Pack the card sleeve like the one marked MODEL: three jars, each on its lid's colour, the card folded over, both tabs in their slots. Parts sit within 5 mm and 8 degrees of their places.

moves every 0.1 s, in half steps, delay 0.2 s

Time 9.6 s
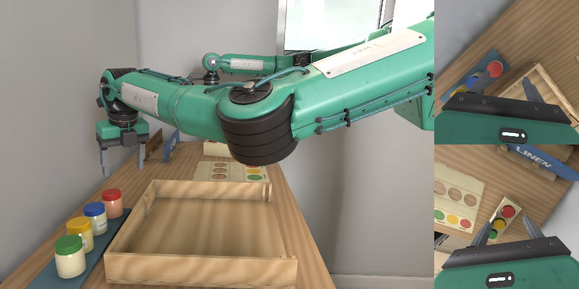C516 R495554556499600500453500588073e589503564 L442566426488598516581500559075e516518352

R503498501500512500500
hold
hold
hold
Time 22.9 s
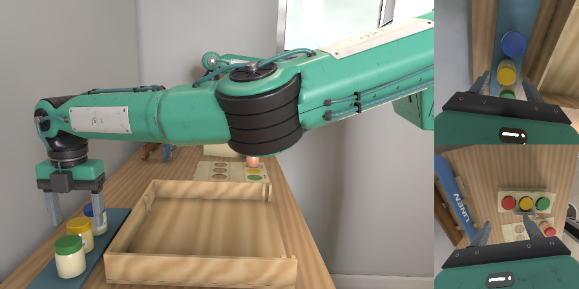C516 R496554555500600500600500496073e589509562 L431579387500600500600500495075e515512344

L503512498
hold
hold
L503496501500500500463
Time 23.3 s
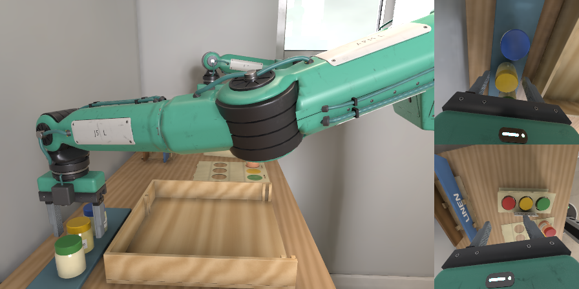C516 R496554555500600500600500496073e589509562 L431584386500600500600500494075e515514346

hold
hold
hold
L503494498
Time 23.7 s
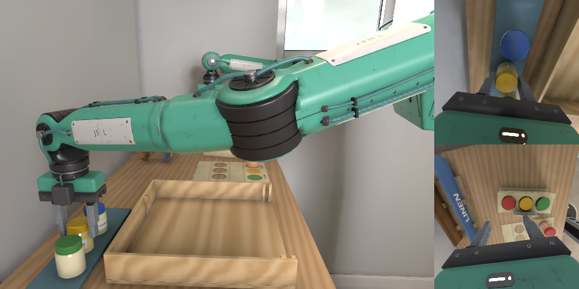C516 R496554555500600500600500496073e589509562 L431584387500600500600500494047e515514346

L503468498
L506436501
L511408509
L523402520
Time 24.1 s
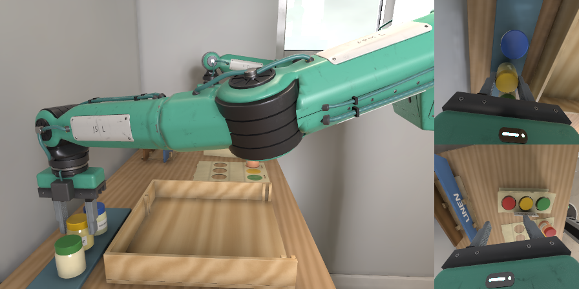C516 R496554555500600500600499496073e589509562 L431580387500600500600500494047e515514345

L542418544e496474486
R502498499 L560444564e497486492
L570470576
L573488581
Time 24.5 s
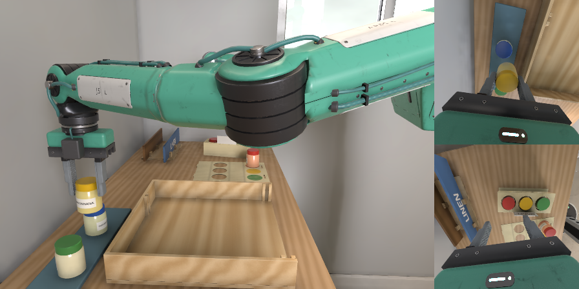C516 R496554555500600500600500496073e589509562 L439562395499600500600501494047e515507338

L576500584
L575498582
L576498581
L576498581
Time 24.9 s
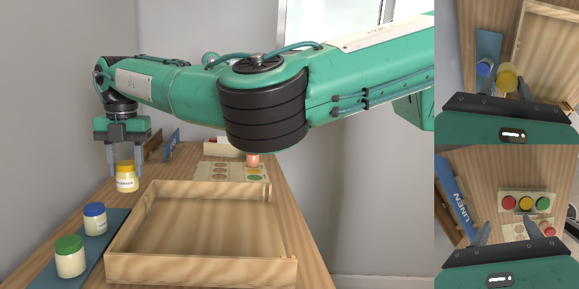C516 R496554555500600500600500496073e589509562 L455561413500600500600500494047e515511340

L573498581e495510542
L573498581e493508548
L575498582e496510551
L576500581
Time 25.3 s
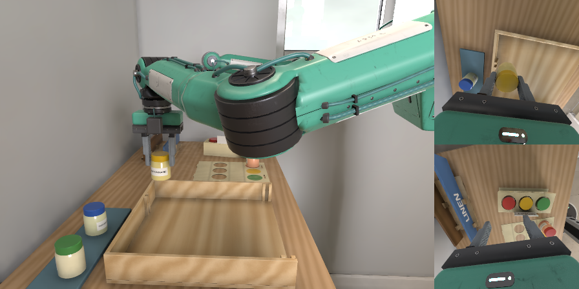C516 R496554555500600500600500496073e589509562 L470560431500600500600500494047e515513347

L573498581500500500500
L573498581
L573496581
L575498580
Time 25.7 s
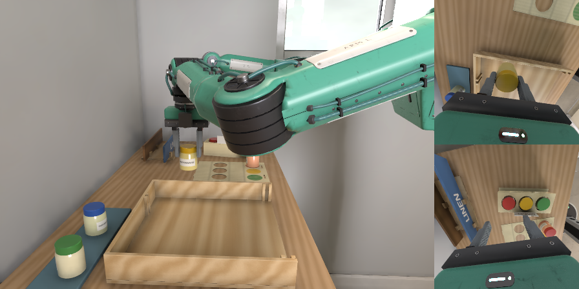C516 R496554555500600500600500496073e589509562 L484561446500600500600500494047e515516356

L575498580
L573498581
L573498581
L573498581e513500580
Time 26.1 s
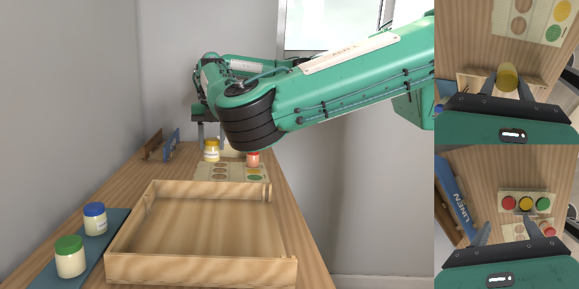C516 R496554555500600500600500496073e589509562 L500561464500600500600500494047e515519370

L575498580
L574496578
L574498578
L573498581
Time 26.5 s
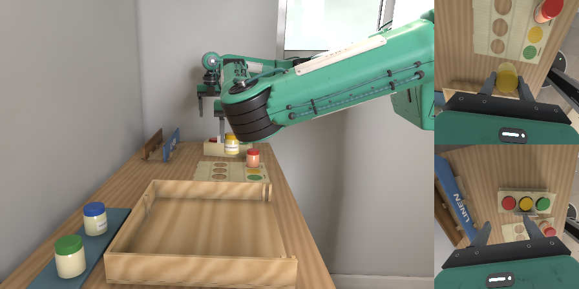C516 R496554555500600500600500496073e589509562 L515561482500600500600500494047e518519387

L571504577
L568514572
L547532548
L524542522
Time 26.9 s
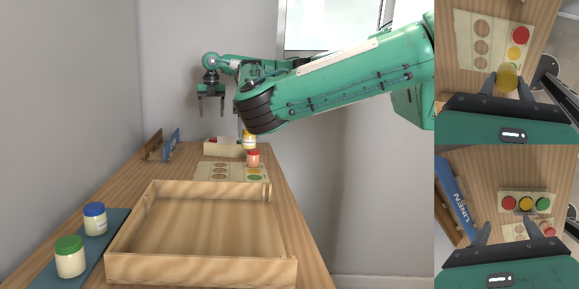C516 R496554555500600500600500496073e588509562 L533562501500600500600500494047e527521408

L508530504
hold
hold
hold
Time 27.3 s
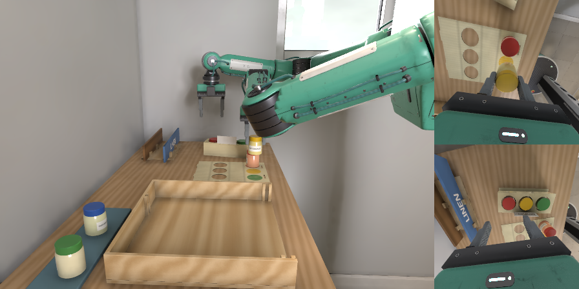C516 R496554555500600500600500496073e588509562 L536569505500600500600500494047e530523411

hold
hold
L499496496
hold
hold
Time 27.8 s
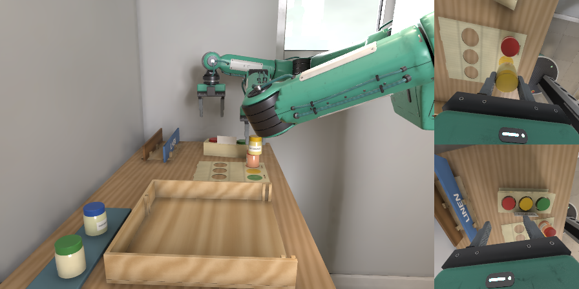C516 R496554555500600500600500496073e588509562 L536569505500600500600500494047e530523411

hold
L501518494
L500540493
L500556493
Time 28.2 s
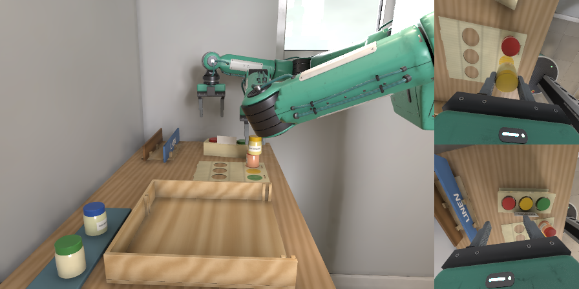C516 R496554555500600500600500496073e588509562 L535569505500600501600500494047e530523411

L499556496e510518501
L501546497500500500500e509512503
L503530498e508508504
L503518498
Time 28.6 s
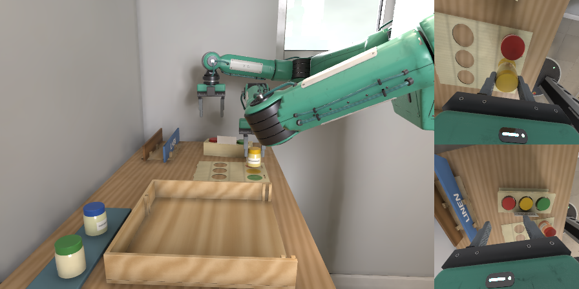C516 R496554555500600500600500496073e588509562 L535581504500600500600500494047e532528410

L501510497
L501504497
L501502497500500500528
hold
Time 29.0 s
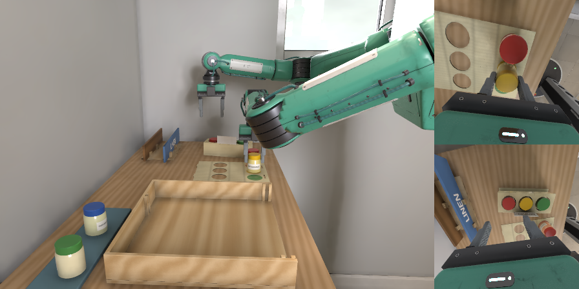C516 R496554555500600500600500496073e588509562 L535585504500600500600500494047e533529410

hold
hold
hold
hold
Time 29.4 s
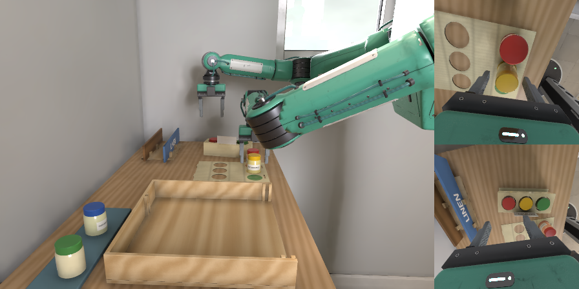C516 R496554555500600500600500496073e588509562 L535585504500600500600500494075e533529410

L502468496
L501436494
L490414485
L479416468
L459440443
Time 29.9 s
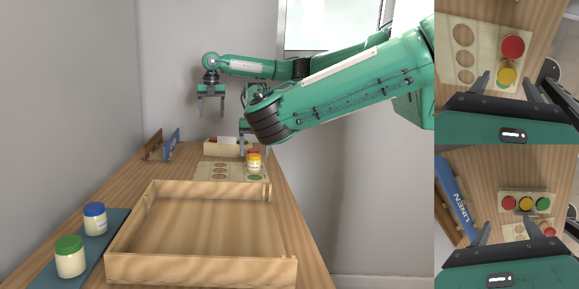C516 R496554555500600500600500496073e588509562 L535577503500600500600500494075e531527409

L444474420
L436492408
L434498409e468494416
L435500411
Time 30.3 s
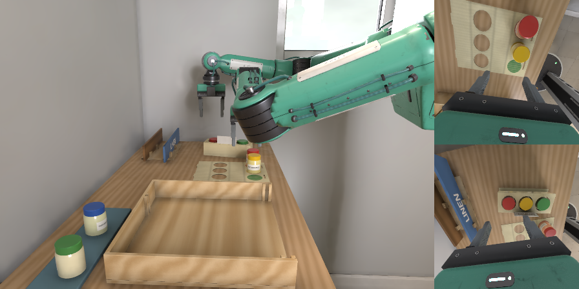C516 R496554555500600500600500496073e588509562 L525567490500600500600500494075e524523399

L437498410
L437498410
L435500411
L435500411
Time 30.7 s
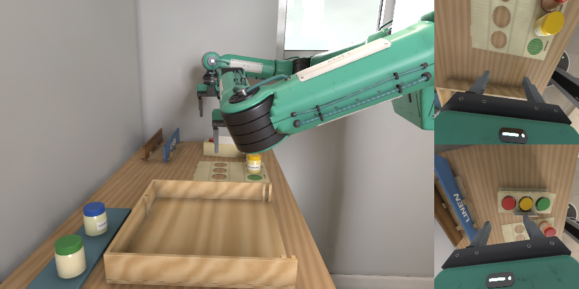C516 R496554555500600500600500496073e589509562 L509567469500600500600500494075e518522376

L436500408
L437498410
L435498411
L435498411e498482436
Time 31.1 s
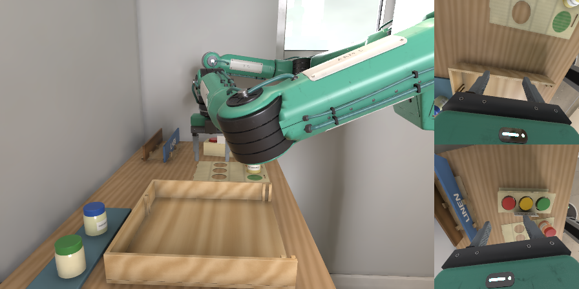C516 R496554555500600500600500496073e589509562 L496567452500600500600500494075e516521363

L434498409e499480438
L435498411
L435500411
L435498411
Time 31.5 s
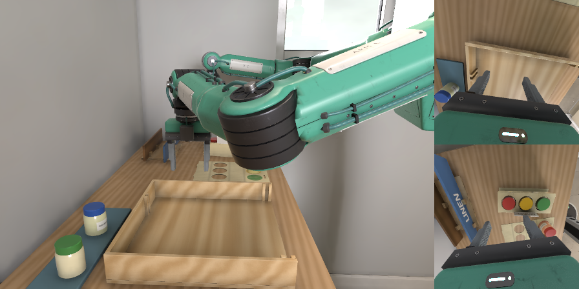C516 R496554555500600500600500496073e589509562 L480567431500600500600500494075e517517345

L435498411
L436498413
L435498411
L435498411
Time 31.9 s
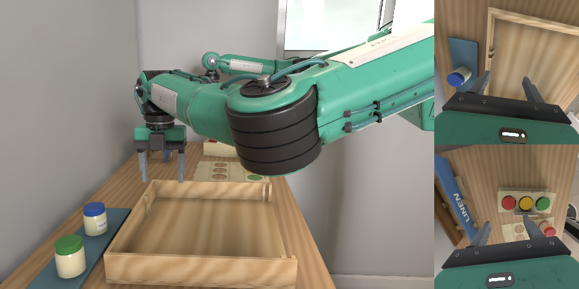C516 R496554555500600500600500496073e589509562 L466568412500600500600500494075e518515334

L436498413e503480479
L436498413
L436498413
L438500411
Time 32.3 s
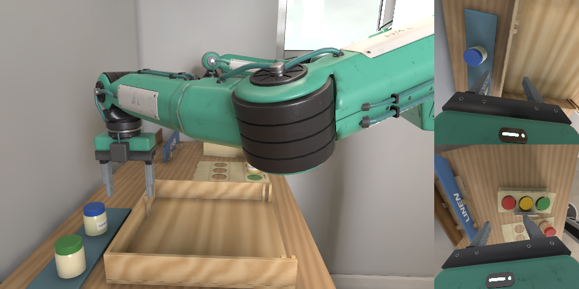C516 R496553555500600500600500496073e589509562 L451567393500600500600500494075e519511328

L438498414
L441498419501500502500
L449498431
L472498458
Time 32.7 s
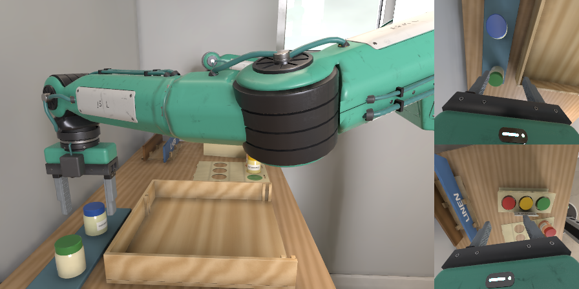C516 R496554555500600500600500496073e589509562 L439568377501600500600499494075e519509328

L494498487
hold
hold
hold
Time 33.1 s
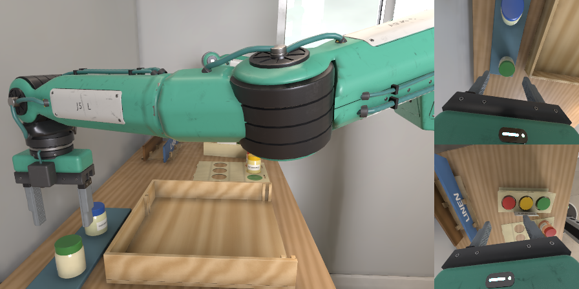C516 R496554555500600500600500496073e589509562 L433568370500600500600500494075e518508329

hold
L504498502
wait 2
L503498501
hold
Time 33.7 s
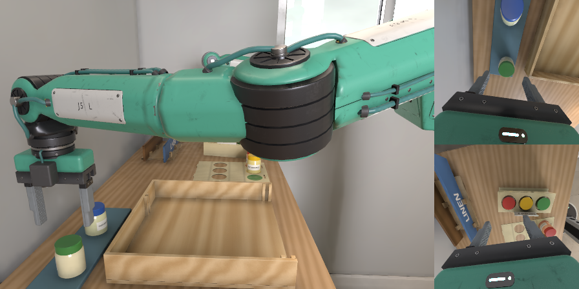C516 R496554555500600500600500496073e589509562 L434568370500600500600500494075e519508329

L503502501
L502518499
L503536498
L503550498
L503554498
L502546499e496514522
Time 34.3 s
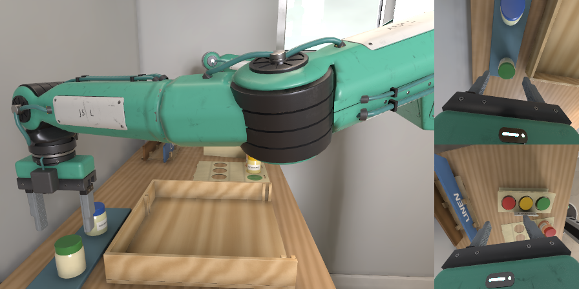C516 R496554555500600500600500496073e589509562 L434574370500600500600500494075e519511330

L503536501
L503520501
L504512499
hold
